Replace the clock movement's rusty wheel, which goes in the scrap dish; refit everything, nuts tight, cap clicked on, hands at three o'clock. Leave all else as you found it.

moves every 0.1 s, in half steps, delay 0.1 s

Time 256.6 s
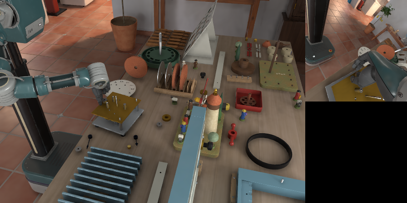C538 R441679480500600500479500598019t515529625i524563626m507563625r490540566l479539559e375626432

R569502523e562502535
R543502530e539498522
R489500522t497498500i499496499
R442498507t499499500
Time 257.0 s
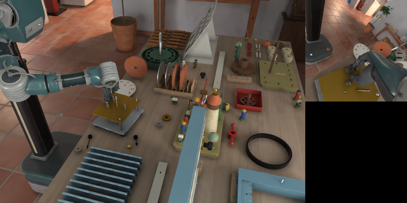C538 R452679485500600500478500598018t516530624i524564626m507564625r490540566l479539559e382626436

R429496483
R452498474t508505500
R512498479t506507499
R558502498t501502500
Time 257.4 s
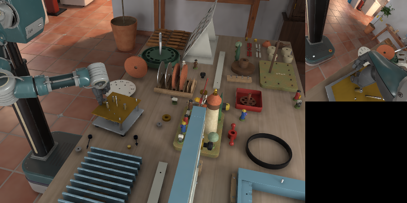C538 R441679480501600500479500598019t515529625i523563626m507563625r490540566l479539559e375626432

R569502523
R541500529
R489500522t497498500
R445498507
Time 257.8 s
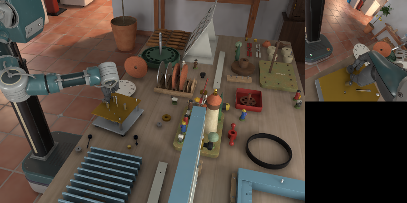C538 R450679485500600500478500598018t515530625i524564626m507564625r490540566l479539559e382627436

R429498483e442488463
R452500474t507505500
R512498479t506507499
R558500498t501502500
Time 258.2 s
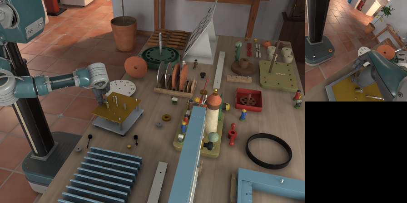C538 R441679480500600500479500598019t515529625i523563626m507563625r490540566l479539559e375625432

R569500523
R543500530
R491500524
R445500507
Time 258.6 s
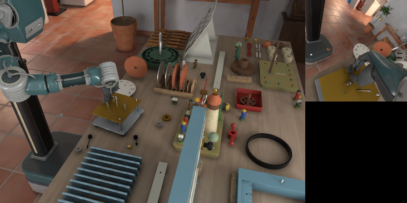C538 R451679485500600500478500598018t515530625i524564626m507564625r490540566l479539559e382627436

R427496482
R450498472t508504499
R511498480t506507499
R558500498t501502500e551498526
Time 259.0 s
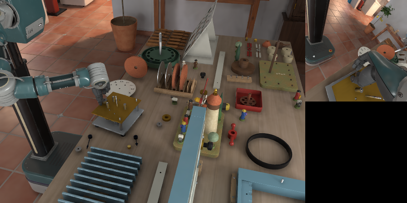C538 R441679480500600500479500598019t515530624i523563626m507563625r490540566l479539559e375626432

R570502521
R543502530t499499500
R488502524
R442498507
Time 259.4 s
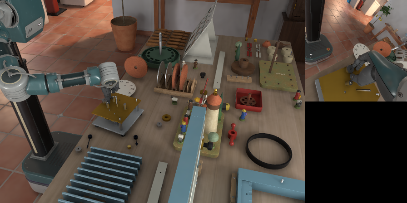C538 R450679485500600500478500598018t515530624i524564626m507564625r490540566l479539559e382627436

R430496481
R453498472t508505500
R511498480t506507499
R558500498t502502500
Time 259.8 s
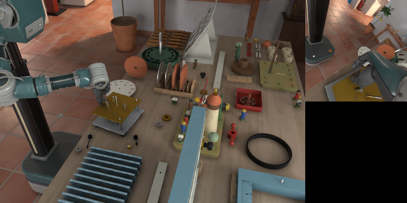C538 R442679480500600500479500598019t515530624i523563626m507565625r490540566l479539559e375626432

R569500523
R543500530t499500500m498492498
R491502524498502499500e494496495
R448500507t498499500m500499500
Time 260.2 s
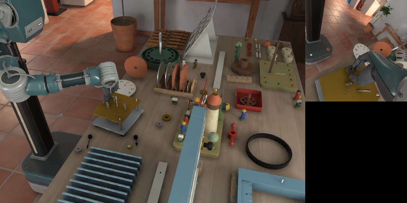C538 R452679485500600500478500598018t516531624i524564626m506563625r490540566l479539559e382627436

R436496484m500501500
R444498477t508503500
R468498489t510507499
Rt503502500
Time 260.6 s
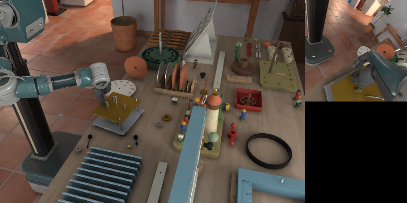C538 R440679481500600500479500598020t514529625i523563626m506564625r490540566l479539559e373625431

Rt500501500
Rt499500500
hold
hold
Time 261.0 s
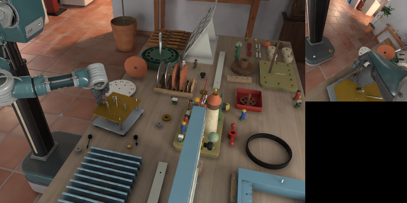C538 R441679482500600500479500598018t516530624i523563626m506564625r490540566l479539559e373625431

R497500500
hold
hold
R499498502
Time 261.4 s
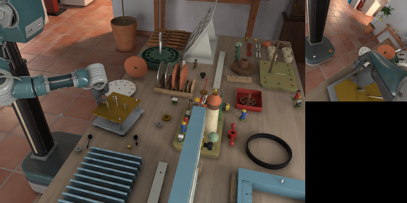C538 R440679481500600500479500598018t515530624i523563626m506564625r490540566l479539559e373625431

hold
R500498503t500497500i500503500m500502500
R512498505t500495500i500505500m500505500
R525498507i500505500
R529498508
R524498509500502500500
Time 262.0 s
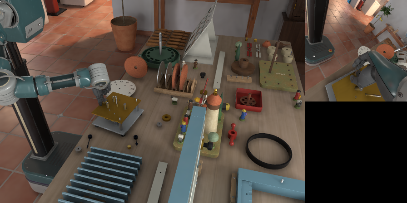C538 R444679482500600500479500598028t515526624i523568626m506568625r490540566l479539559e377626433

R512498505500514500500t500499500
R503500500498526499500
R497500497498522499500
R497500500
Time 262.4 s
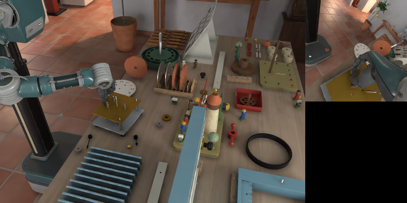C538 R447679482500600500492500600029t515525624i523569626m506569625r490540566l479539559e375626433

hold
hold
hold
hold
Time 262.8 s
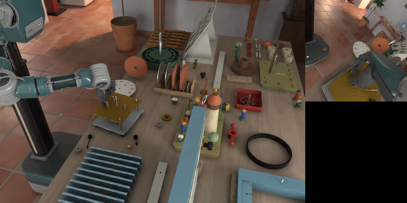C538 R447679482500600500493500600029t515525624i523569626m506569625r490540566l479539559e375626433

R497500503t500505500i500494500m500496500
R499502502
R499502502i500494500m500495500
R499500502500504500500t500504500i500499500m500501500
R499500502500524500500
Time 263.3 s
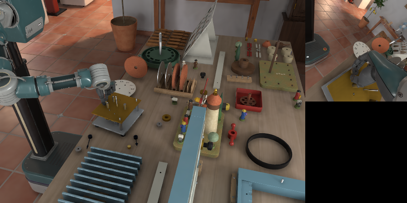C538 R447680482500600500494500600020t515529624i524564626m506566625r490540566l479539559e375627433

R497500500500544500500t500505499i499495499m500496499
R499500502498552499500t502518494i498487496m500489496r500500498l500500498e458492479
R500500503498554499500t504528488i497481493m499483493r500500497
R502500501498556499500t506533485i496479492m499481492l501500497
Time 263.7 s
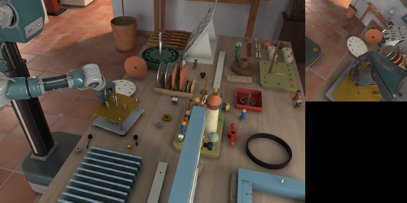C538 R446680482499600500529500596017t512532624i525563626m506566625r490540564l479539558e367625429

R503500500500556497500t508532485r500500497
R502500501500556497500t509533485m500481492r500500497l501501498
R503498500498552499500t511533485i496484494r500500497l500500498
R504498498500534500500t512533484r500500497l500500498
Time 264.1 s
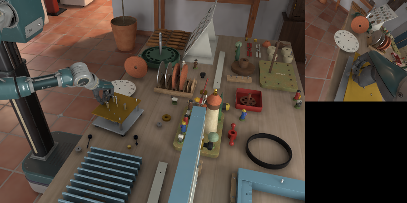C538 R445680483499600500565500576012t514534623i524557624m506566625r490540560l479540555e360624426

hold
R507498495498504499500t507531485i497488495m499479491r500501497l500501498
hold
hold
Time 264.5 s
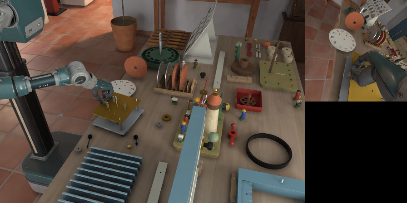C538 R445680483500600501567500574012t516534623i524556624m507566625r491541557l479540553e359624426

R507500495498516499500r499501499l500501499
R507500495498526499500
R507500495498520499500e494490495
Rr500501499l500501499
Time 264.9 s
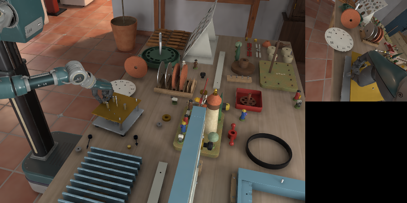C538 R445680483500600501575499566012t515534623i524556624m508566625r490542557l478541552e358623425

hold
hold
R502500501500500500500
hold
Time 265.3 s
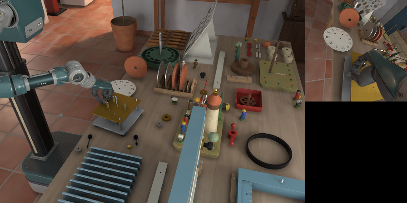C538 R445680483500600501575499566012t515534623i524556624m507566625r490542556l478542551e358622425

hold
hold
R499498504500500500500
Rt508532485i497490496m498478490r500501500
hold
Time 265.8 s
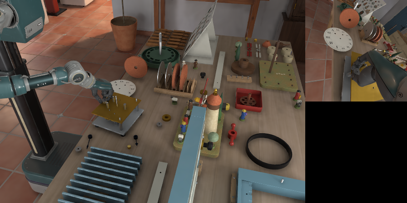C538 R445680484500600502575499566012t515534623i524555624m507566625r490542556l478542551e358622425

hold
R497498503
hold
R497498503500500500500
hold
R500498503500498500500t507526489i498492497m497482492
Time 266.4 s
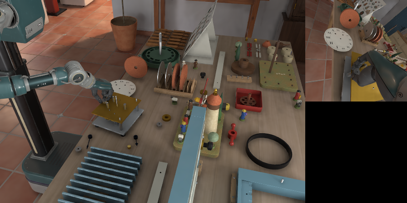C538 R445680484500600502575499567012t515534623i524556624m508566625r490543556l478542551e358622425

R503500500496484502500t503510497i499497499m499493498
R505500494496466502500t500499500i500501500m501500500
R506500492497472500500i500501500m501501500
R505500494500488500500t499499500i500501500m501502500
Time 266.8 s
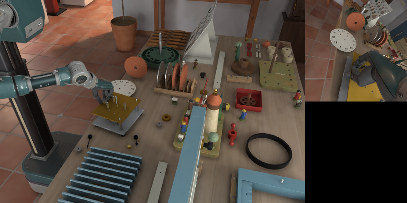C538 R446680483499600500562500578016t517532624i524558625m508566625r490543556l478542551e361623426

Rt498499499i499501499m501503500
Rt498495499i499505499m501505500r500500501l500500501
Rt499492500i500509500m499507500r500497503l501498503
Rt500494501i499510500r500497504l501497504
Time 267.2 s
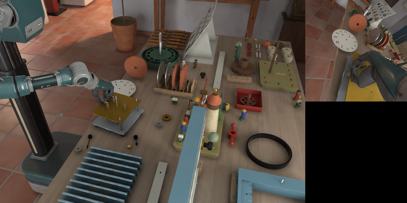C538 R446680482499600500561500579026t515527623i524565625m508571625r490542557l478542552e361623426

Rt500498501i499508500m498504500r500497504l500499504
Ri499502501r500500506l500499502
R496492505i500498500m498502500l500500502
R497476503i500497500m499499500
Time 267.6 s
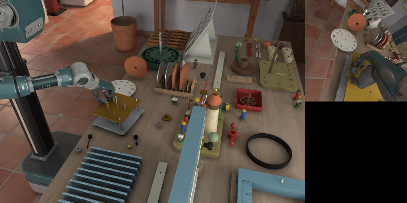C538 R446679482499600500561500579033t515525624i523570625m506575625r490540564l478539556e361623426

R497460497498498499500t500498500i500501500m500496500r500500502l501500504
R493450486500494500500i500502500l501499503
R484456466500486500500l500500502
R474476434500476500500
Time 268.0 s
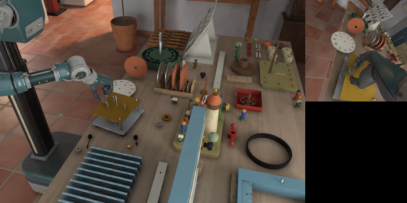C538 R444670477500600500555500584033t515523624i524571625m506572625r490540566l479539560e359619424

R464498411500466500500
R460508397500462500500
R460510395500460500500
R457510395500458500500
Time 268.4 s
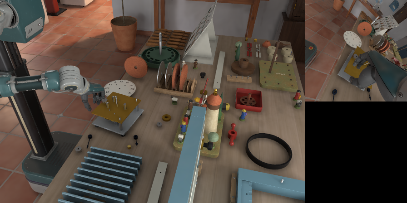C538 R437671457500600500533500594033t515523624i524571625m506571625r490540566l478539560e352616422

R458508396500458500500e500490497
R458510393499458502500
R462524404497462500500
R470554432499472502500
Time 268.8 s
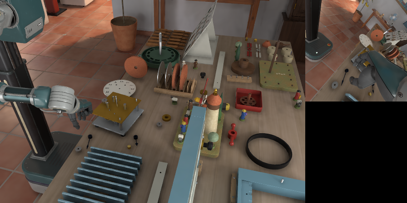C538 R428674434500600501504499600033t515523624i524571625m506571625r490540566l478539560e352615422

R482570459499482502500
R493570484
R497556497
R497540503
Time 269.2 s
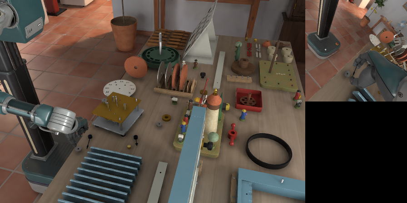C538 R426690428500600501496499600033t515523624i524571625m506571625r490540566l478539560e355621424

R497522503
R497510503
hold
hold
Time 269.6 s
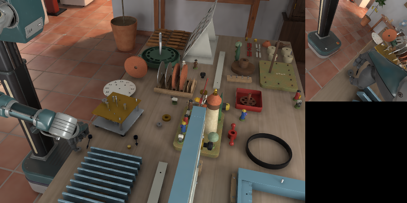C538 R426692428500600500496500600033t515523624i524571625m506571625r490540566l478539560e356622424

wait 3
R500498503
hold
R500498503
hold
hold
R497514503
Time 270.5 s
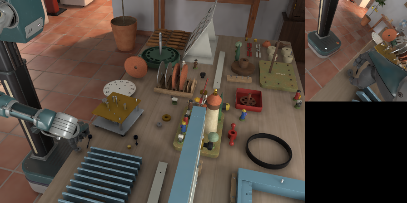C538 R426692428500600500496500600033t515523624i524571625m506571625r490540566l478539560e356622424

R497530503498500499500t500502500i500498500m500498500
R497536503t500504500i500496500m500496500
R497530503t500504500m500496500
R499518504t500504500i500496500m500496500
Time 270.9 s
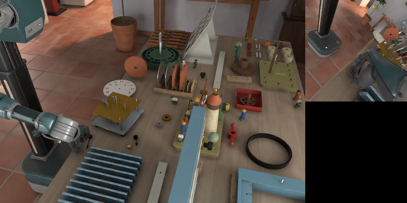C538 R426699428500600500496500600027t515526624i524568625m506568625r490540566l478539560e357625426

Rt500504500i500496500m500496500
Rt500504500i500496500m500496500
R497498503t500504500i500496500m500496500
Rt500499500i500501500m500496500
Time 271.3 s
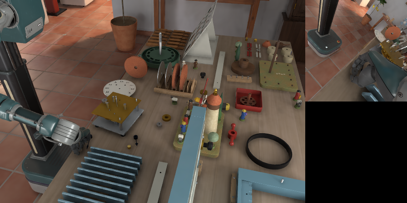C538 R426700429500600500496500600020t515529625i524565625m506564625r490540566l478539560e357625426

Rt500501500i500499500m501500500
Rt501506498i500497499m500499499r500500499l501500499
Rt501511497i499495498m500497498r500500497l501500497
Rt501509498i499496499m500497499
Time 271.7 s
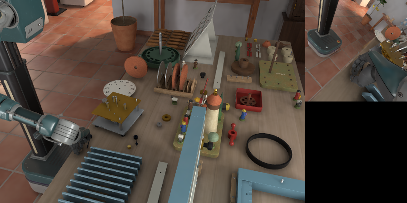C538 R426700429500600500496500600019t515530624i524564625m506563625r490540565l479539559e357625426

Rr500500497l500500497
Ri499495499r500500497l500500498
Rr500500497l500500498
R499498502m500496499r500500497l501501498
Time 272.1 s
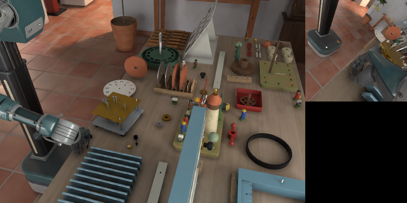C538 R426700429500600500496500600018t515530624i523565625m506563625r490540561l479540555e357625426

R499496502t500508498r500500497l501501498
R499482502l500501498e501488496
R500466503t500509498r500501498l500500498
R508452509500504500500l500501498
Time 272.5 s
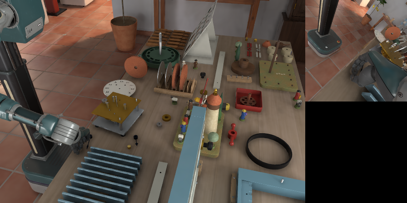C538 R426697428500600500496500600018t515530624i523564625m507563625r491540558l479541553e357623425

R520444516500510500500m499496498
R543446530500522500500i500494499r499501499l500501499
R567454544500532500500
R582458554500538500500t501510497r499501499
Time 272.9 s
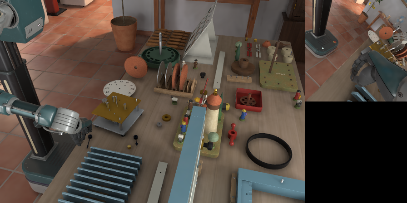C538 R433687433500600500508500600018t515530624i524564626m506562625r490541557l479542551e358621425

R588458557500542500500r500502499
R588456557501544498500e542492509
R587456555500542497500i499494498e544490510
R579460552498538499500e543498514
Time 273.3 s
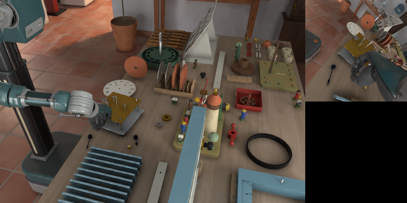C538 R453677444500600500538500593018t515531624i524564626m506562625r490543556l478542551e367620427

R566468546500534500500e537502515
R547476534500524500500e530498511
R529484521498514499500
R512490510500508497500
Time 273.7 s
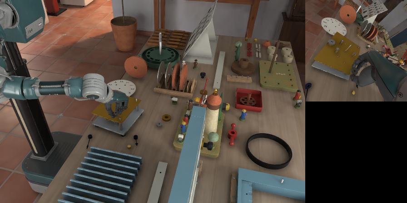C538 R466671453499600499557501582018t515531624i524564625m506562625r490543556l478542551e374620429

hold
hold
hold
hold
